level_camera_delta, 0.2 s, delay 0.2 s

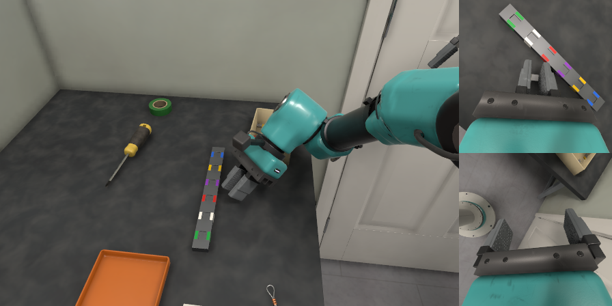R 421 321 559, -59 81 -3, -51 -33 79, 94. L 8 504 459, -63 68 -38, -51 1 86, 17. Camera 1342, 0 66 75, 100 0 0

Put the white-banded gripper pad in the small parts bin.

R500500500 L512453533499516474497
